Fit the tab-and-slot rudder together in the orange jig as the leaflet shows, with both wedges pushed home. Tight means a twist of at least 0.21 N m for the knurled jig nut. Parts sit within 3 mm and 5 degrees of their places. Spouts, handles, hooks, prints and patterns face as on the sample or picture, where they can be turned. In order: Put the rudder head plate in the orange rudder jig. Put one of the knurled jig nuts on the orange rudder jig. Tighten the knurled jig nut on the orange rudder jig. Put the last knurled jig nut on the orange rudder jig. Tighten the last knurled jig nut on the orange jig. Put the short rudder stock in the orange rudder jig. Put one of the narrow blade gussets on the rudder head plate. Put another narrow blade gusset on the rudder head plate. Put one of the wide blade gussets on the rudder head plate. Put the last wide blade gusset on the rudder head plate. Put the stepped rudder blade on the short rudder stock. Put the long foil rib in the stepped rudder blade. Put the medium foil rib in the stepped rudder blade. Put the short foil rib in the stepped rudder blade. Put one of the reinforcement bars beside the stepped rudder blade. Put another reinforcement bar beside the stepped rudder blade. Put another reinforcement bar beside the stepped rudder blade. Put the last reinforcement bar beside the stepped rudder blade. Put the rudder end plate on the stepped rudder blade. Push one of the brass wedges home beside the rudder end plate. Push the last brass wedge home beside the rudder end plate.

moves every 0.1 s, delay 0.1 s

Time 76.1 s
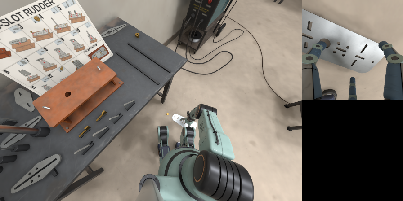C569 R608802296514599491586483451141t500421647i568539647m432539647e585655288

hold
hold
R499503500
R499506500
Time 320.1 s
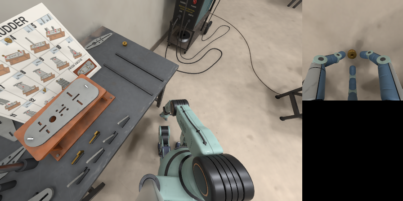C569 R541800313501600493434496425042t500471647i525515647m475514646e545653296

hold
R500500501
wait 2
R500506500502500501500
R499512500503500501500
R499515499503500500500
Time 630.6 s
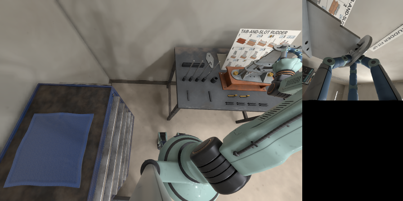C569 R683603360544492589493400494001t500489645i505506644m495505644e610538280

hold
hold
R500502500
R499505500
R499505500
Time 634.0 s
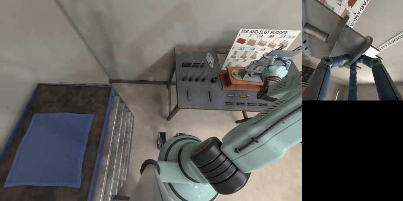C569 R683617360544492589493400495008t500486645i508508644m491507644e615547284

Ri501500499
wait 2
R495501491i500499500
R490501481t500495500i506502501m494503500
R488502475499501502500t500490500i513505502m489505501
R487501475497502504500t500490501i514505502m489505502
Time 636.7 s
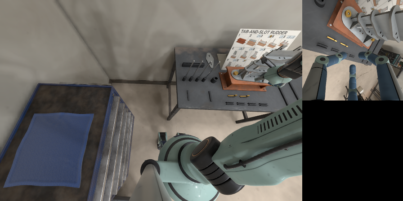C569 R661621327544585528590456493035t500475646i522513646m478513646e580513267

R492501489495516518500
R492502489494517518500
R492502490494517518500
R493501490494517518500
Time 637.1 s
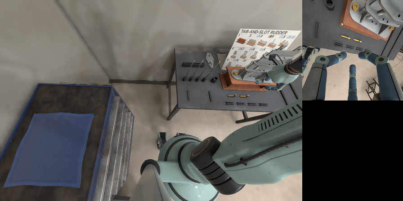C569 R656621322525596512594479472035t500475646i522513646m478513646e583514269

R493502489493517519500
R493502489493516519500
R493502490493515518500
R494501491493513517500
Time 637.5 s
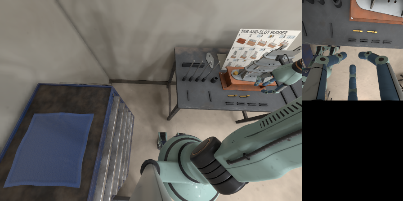C569 R652622317499600499586501449035t500475646i522513646m478513646e590519272

R495501492494511515500
R496502494495509511500
R497502496497506508500
R498501497498503505500
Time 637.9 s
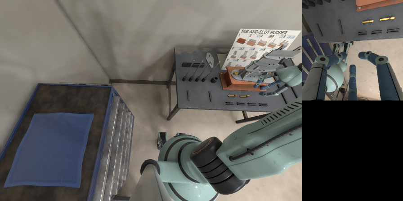C569 R649623313477597492575513435035t500475646i522513646m478513646e598525274

R500500498499501502500
hold
R500500500
hold
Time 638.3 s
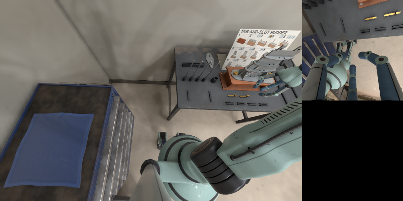C569 R649623312472596491572515432035t500475646i522513646m478513646e600526274

hold
B501498500
B502495500
B503491500
B504488500
B505484500
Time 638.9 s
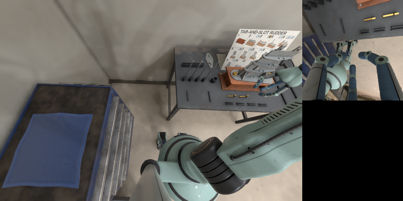C569 R649623312472596491572515432035t500475646i522513646m478513646e600526274

B507481500
B508478500
B509475500
B510472500
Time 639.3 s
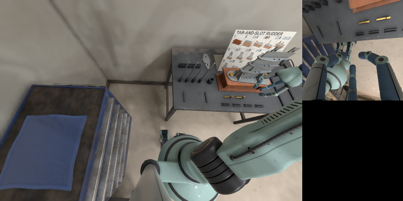C569 R649623312472596491572515432035t500475646i522513646m478513646e600526274

B511469500
B511467500
B512466500
B512464500
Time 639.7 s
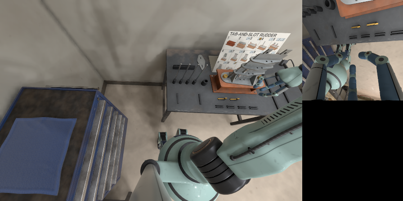C569 R649623312472596491572515432035t500475646i522513646m478513646e600526274

B513463500
B513462500
B514461500
B514461500
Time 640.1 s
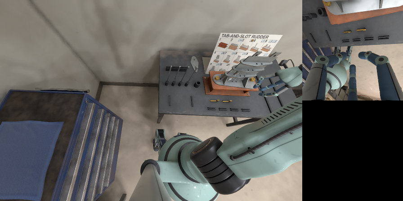C569 R649623312472596491572515432035t500475646i522513646m478513646e600526274

B514462500
B513462500
B513463500
B513464500
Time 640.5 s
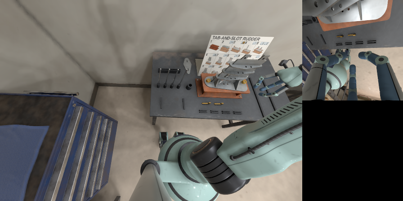C569 R649623312472596491572515432035t500475646i522513646m478513646e600526274

B512465500
B511467500
B510470500
B510472500
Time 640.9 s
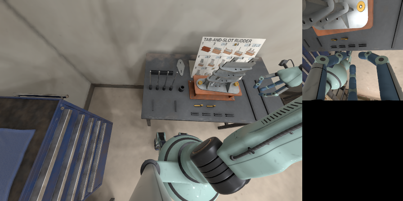C569 R649623312472596491572515432035t500475646i522513646m478513646e599526274

B509474500
B508477500
B507480500
B506483500
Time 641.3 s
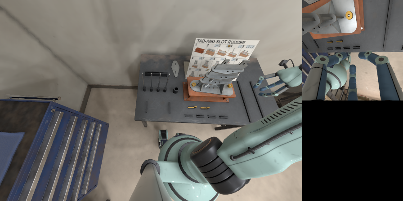C569 R649623312472596491572515432035t500475646i522513646m478513646e599526274

B505487500
B503491500
B502495500
hold
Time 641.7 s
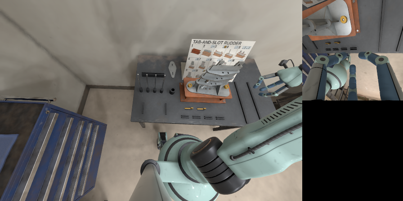C569 R649623312472596491572515432035t500475646i522513646m478513646e600526274

hold
hold
hold
hold
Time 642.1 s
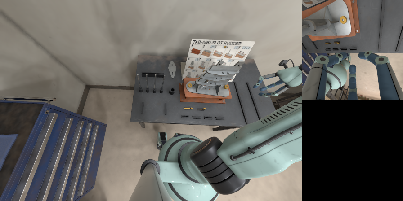C569 R649623312472596491572515432035t500475646i522513646m478513646e600526274

R500507506
R500515514
R501525524
R501532533
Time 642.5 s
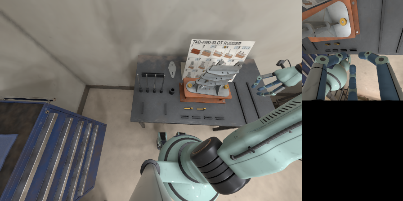C569 R649626315472596491572515432035t500475646i522513646m478513646e601528276

R501537536500500500500
R499538536
R494533530
R488526523
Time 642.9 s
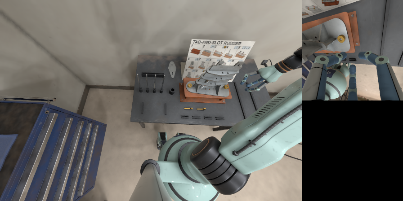C569 R649641330472596491572514432035t500475646i522513646m478513646e606541287

R480517513
R474510506
R478505502500500500500
R485503501
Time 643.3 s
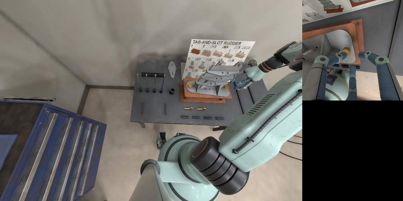C569 R641650336472596491572514432035t500475646i522513646m478513646e604544291

R493502500
R497500500
hold
hold
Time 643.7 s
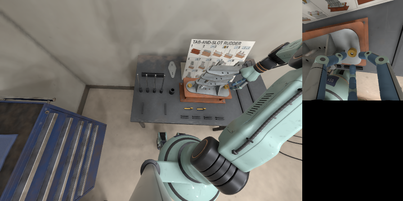C569 R637650337472596491572514432035t500475646i522513646m478513646e602542292

R498505501500497500500
R496509502500494500500
R495512502500492500500
R495512502500493500500
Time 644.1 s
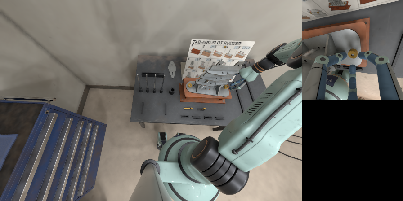C569 R636652337472596490575515435035t500475646i522513646m478513646e602543293

R497512501500495500500
R499510500
R500506500
hold
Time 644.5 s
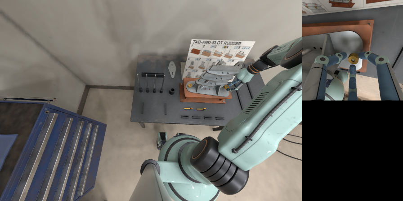C569 R634657337473596487580515441035t500475646i522513646m478513646e602546295

hold
Rt500505500i496498500m503498500
hold
Rm503498500
Rt500505500i496498500m504498500
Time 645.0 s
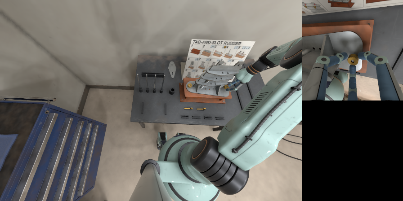C569 R634658337473596488580515441030t500478646i520511646m480512646e602546295

Rt500505500i501500500m499500500
Ri501500500m499500500
Rt500503498i494496497m506497497
Rt500510495i485491493m516491493
Rt500517491i477487487m523486487
Rt500518490i477487486m524486486
hold
Ri478488487
hold
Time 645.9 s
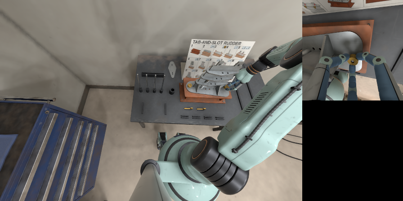C569 R634658337473596488580515441022t500483646i517509645m482510646e602546295

hold
R500499499500507500500
R501499499500514500500
R501499499500517500500
R501499499500518500500i477490487m521486487
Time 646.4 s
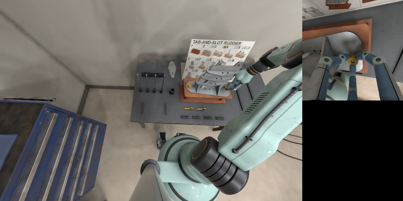C569 R634658337473596490573514434022t500483646i517508645m483511646e602545294

R501499500500518500500
R501499500500518500500i476492487m518483487
R501500500500518501500i475494487m517482488
R501500499500518501500i474495487m516480488
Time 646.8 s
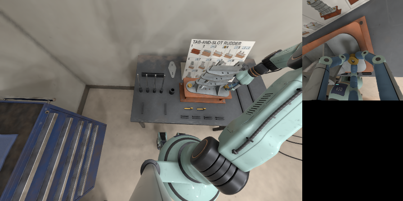C569 R634658337471596498554514417022t500483646i519505645m486513645e603543292

R501499499500518500500
R500499499500517500500t500518490i475499488m515477487
R499499499500511500500m514475487
Ri475502489m513473487
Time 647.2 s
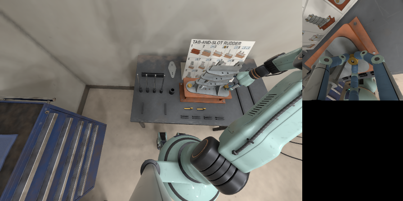C569 R635658337471596505530514406021t500483646i517503645m486515645e603541290

R499500500
Ri475503489m512472487
R499500500500501500500t501519490i475504489m512471486
R499500500500505500500
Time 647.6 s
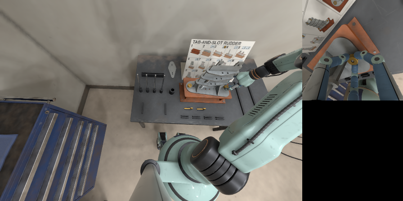C569 R635658337472596506528514405021t500483646i517503645m486515645e603541290

R499499500500509500500t501519489i474506489m512470486
R499500500500511500500
R499500499500511500500
R499500500500507500500t501519490i474507489
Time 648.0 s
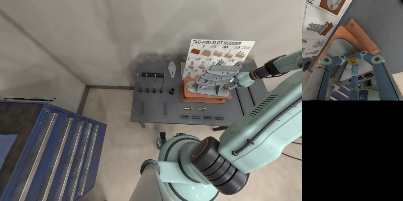C569 R635658337473596509516514402021t500483646i517503645m486515645e603540289

Rt501518490
Rt501519490i473507489
R498500500
Rt501515493i480502492m512478490
Rt500505498i494500498m504494498
Rt500499500i501500500m499500500
Rt500497500i502502500m497501500
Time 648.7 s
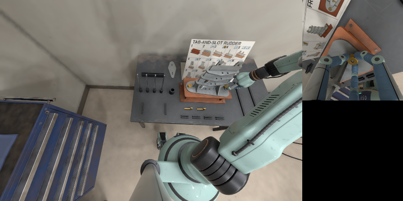C569 R635658337473596510513514402022t500482646i517503645m487516645e602539288

Rt500496500i502503500m495501500
hold
R500500500i501503500
Rm500499500
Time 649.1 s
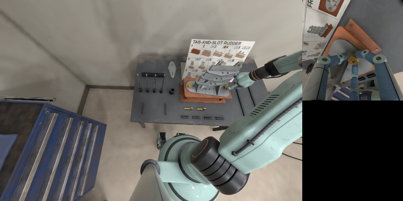C569 R635658337473596511512514402029t500478646i521504645m483517645e602539288

Ri500502500m501499500
hold
Ri499500500
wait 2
R500495500
R500489500
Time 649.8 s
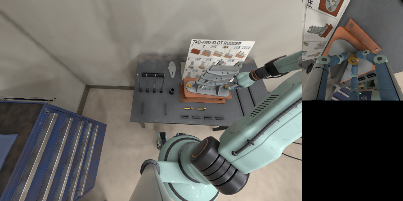C569 R635657337473596511512514402030t500478646i521507645m483517645e602539288

R501487499501497501500
R504487500501493501500
R505490500500493500500t500498500i501502501m499499501
R504493500500495500500i501504501m497498501
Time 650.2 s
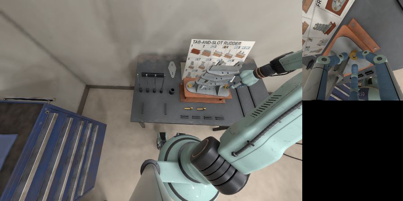C569 R636652337472595510518515403029t500477646i521506645m483517645e602537287

R501496500500497500500t500498500i501505501m496497501
Ri501504501
Rt500499500m497498500
Ri501502500
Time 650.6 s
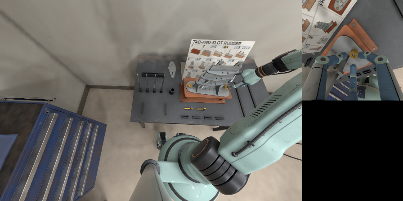C569 R636651337472596509522515404033t500475646i522511646m479513646e602537287

R502500500i500501500m499499500
R511498500
R520496499
R526494495500499499500
R527490489501497499500
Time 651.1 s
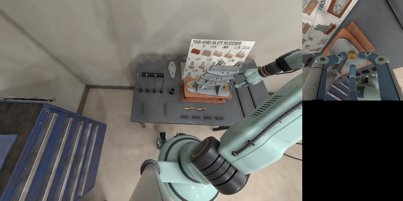C569 R641650337472596509522515404034t500475646i522512646m478513646e604538287

R518483473502492496500
R504477457503487493500
R492474449504483492500
R484474449504480491500
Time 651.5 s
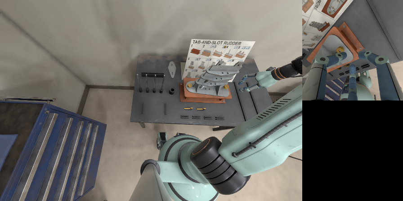C569 R648643326476597509533516407034t500475646i522512646m478513646e603532280

R468480460504479490500
R452486473503478490500
R441492487502479491500
R438497498501481492500
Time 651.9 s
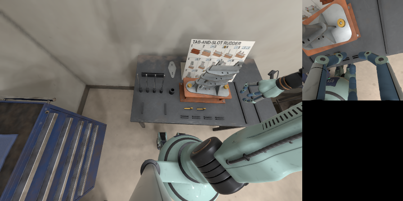C569 R636634308488599510562515423034t500475646i522512646m478513646e587515267

R437500502500481493500
R437500502500482493500
R438500502500483493500
R437500502500482493500
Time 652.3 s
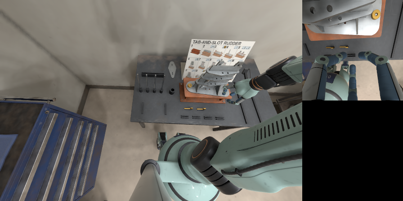C569 R609633308498600509583507444034t500475646i522512646m478513646e568507260

R438500503500482493500
R438500503499482493500
R438501503498482493500
R439502506498482493500
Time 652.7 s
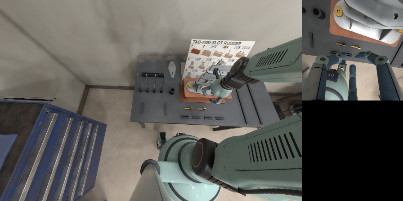C569 R582633309508599509595496469034t500475646i522512646m478513646e556504251

R445507518497480492500
R453514531496478491500
R471521544496479491500
R487526552496480492500
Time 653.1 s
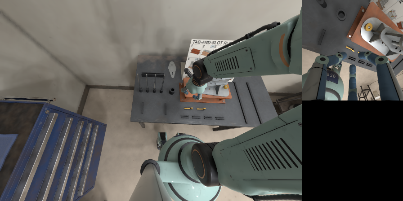C569 R558636316518598509598482499034t500475646i522512646m478513646e553505258

R501526550496484493500
R510523543497487494500
R521517527499492497500
R529512513500496498500
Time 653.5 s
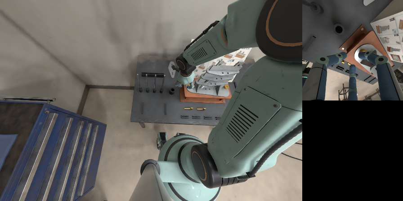C569 R556646336527596508593472525034t500475646i522512646m478513646e549515280

R528508505500498499500
R520505501
R511502500
hold
